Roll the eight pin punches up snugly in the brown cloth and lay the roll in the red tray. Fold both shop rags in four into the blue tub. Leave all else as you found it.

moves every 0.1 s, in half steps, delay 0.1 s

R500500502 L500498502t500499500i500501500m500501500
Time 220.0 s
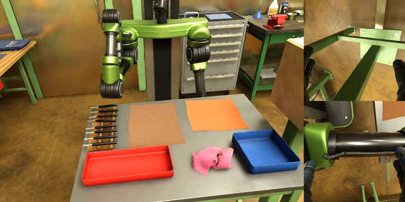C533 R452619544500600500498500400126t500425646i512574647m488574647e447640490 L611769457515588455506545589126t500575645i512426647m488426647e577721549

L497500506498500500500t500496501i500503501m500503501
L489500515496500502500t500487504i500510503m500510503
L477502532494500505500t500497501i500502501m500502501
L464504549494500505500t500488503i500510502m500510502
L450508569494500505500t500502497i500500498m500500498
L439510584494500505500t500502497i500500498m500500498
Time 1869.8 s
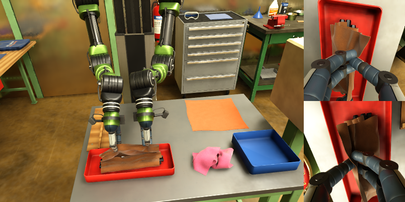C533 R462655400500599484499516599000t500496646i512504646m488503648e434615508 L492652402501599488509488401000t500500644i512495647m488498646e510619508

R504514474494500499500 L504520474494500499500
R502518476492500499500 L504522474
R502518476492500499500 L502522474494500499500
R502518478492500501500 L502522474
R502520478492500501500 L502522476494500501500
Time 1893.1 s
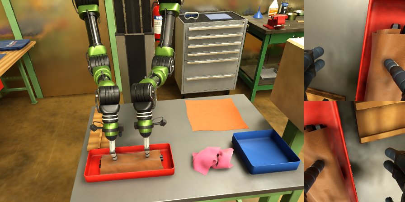C533 R458670420500598520499480598100t500440645i512558647m488557647e432617509 L490670424499598520507520402100t500559645i512442647m488442647e511622513

R497500514 L497500514
R497500514 L497502514
R497502512t500501501 L497502512
R499502510 L499502512
R499502508 L499502510
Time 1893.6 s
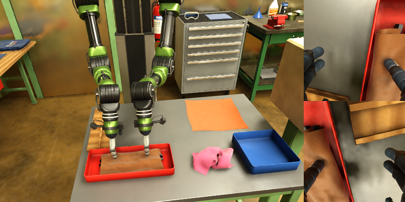C533 R458670423500598520499480598100t500440645i512558647m488557647e432619511 L490670426499598520507520402100t500559646i512442647m488442647e511624515

R499502506
Lt500498500
R498502504
hold
hold
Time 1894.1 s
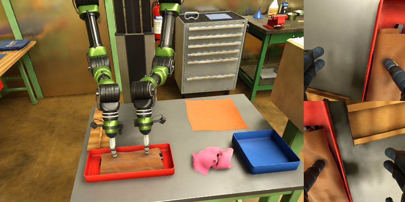C533 R458670424500598520499480598099t500441646i512558647m488557647e431619512 L490670427499598520507520402099t500558646i512442647m488442647e511624516

hold
hold
Lt500501500
hold
hold
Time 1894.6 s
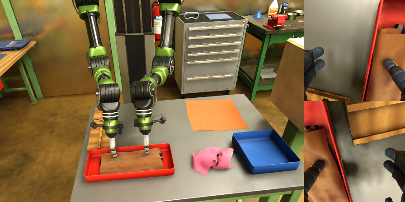C533 R458670424500598520499480598099t500441646i512558647m488557647e431619512 L489670427499598520507520402099t500559646i512442647m488442647e511624516

hold
hold
hold
hold
Rt500500499
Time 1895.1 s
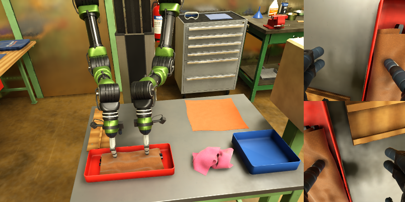C533 R458670424500598520499480598099t500441646i512558647m488557647e431619512 L489670427499598520507520402100t500559646i512442647m488442647e511624516

hold
hold
Rt500499500
hold
hold
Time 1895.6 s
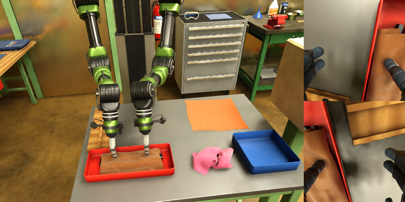C533 R458670424500598520499480598100t500441645i512558647m488557647e431619512 L489670427499598520507520402100t500559646i512442647m488442647e511624516

hold
Rt500500501
hold
hold
hold
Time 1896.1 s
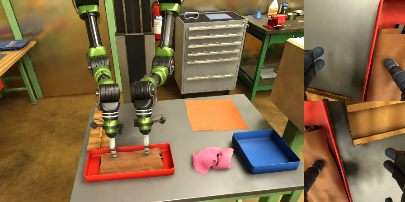C533 R458670424500598520499480598100t500440646i512558647m488557647e431619512 L489670427499598520507520402100t500559646i512442647m488442647e511624516

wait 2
Rt500501500
hold
L498502502504500502500
R500498500504500502500 L500498502
R500496500506500501500 L500498502506500501500
R500496498 L500498500
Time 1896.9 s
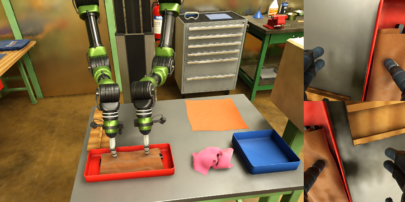C533 R458670424500598520499480598099t500441646i512558647m488557647e431619512 L489670427498598521507521402100t500559646i512442647m488442647e511624515

R500498498 L500498498
R500500496 L500498496
R500500496 L499500494
R499500494 L501500492
R501500492t500499500 L501500490
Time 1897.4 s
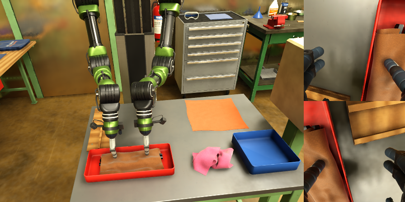C533 R458670423500597523499477597099t500441646i512558647m488557647e432618510 L489670426498597523507523403100t500559646i512442647m488442647e511623514

R501500490 L501500488t500499499
R501500490 L501500488
R501500490 L503498488
R501500490 L503498488t500501500
R501498490 L503498488
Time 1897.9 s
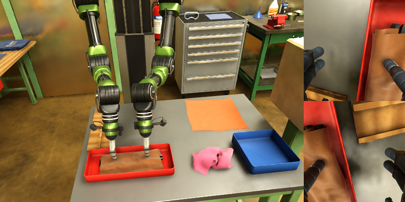C533 R458670421500597523499477597100t500441646i512558647m488557647e432616508 L490670423498597523507523403099t500558645i512442647m488442647e511621511

R501498492 L501498488t500501501
R501498494 L501498490
R499498494 L501498492
R500498496
L500498498
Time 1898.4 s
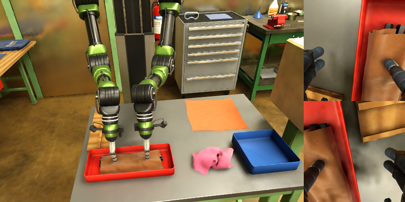C533 R458670419500597523499477597100t500441646i512558647m488557647e433614506 L490670421498597523507523403100t500559646i512442647m488442647e511620509

R500494500 L500494500
R500488502 L500490502
R500482502 L500484504
R500480504 L498480504
R501482506 L499482506
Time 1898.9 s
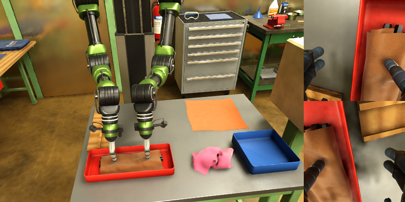C533 R458669418500597523499477597100t500441646i512558647m488557647e433614506 L490669420498597523507523403100t500559646i512442647m488442647e511619509

R499486506 L499486508
R499490508 L499490510
R497494512 L499494512
R497498516 L497498516
R498498520 L498500522
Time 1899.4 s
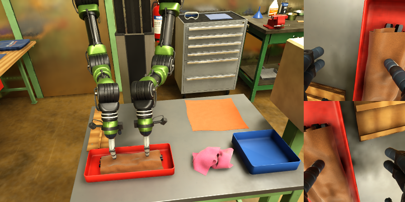C533 R458666419500597523499477597100t500441646i512558647m488557647e433614506 L490666421498597523507523403100t500559646i512442647m488442647e511620510

R498500524 L496498526
R496498526 L496498528
R496498526 L496498526
R496498526 L496500526
R498498524 L496498524
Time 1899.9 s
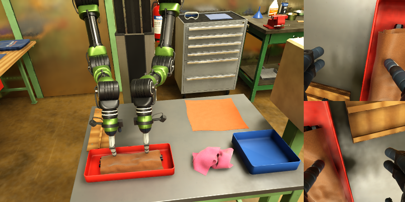C533 R458666423500597523499477597100t500441646i512558647m488557647e432618510 L489666426498597523507523403100t500559646i512442647m488442647e511623513

R498500520 L496498522
R497500516 L498498518
R497498512
R499498508
L500500504
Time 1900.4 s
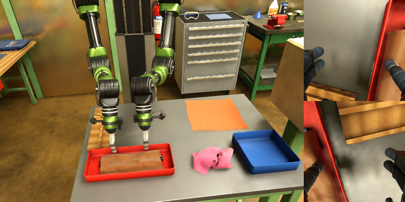C533 R457666427500597523499477597100t500441646i512558647m488557647e431620513 L489666430498597523507523403100t500559646i512442647m488442647e511624516

hold
hold
hold
R498500504 L498500504
R499502506 L499502506
R499506508 L499506508
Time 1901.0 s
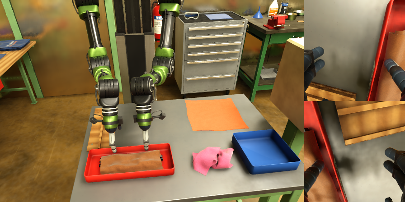C533 R457666427500597523499477597100t500441646i512558647m488557647e431620513 L489667430498597523507523403100t500559646i512442647m488442647e511625517

R499510510 L499508510
R499510510 L499510510
R499510510 L499510510
R499510506 L499510506
R500512504 L500510504
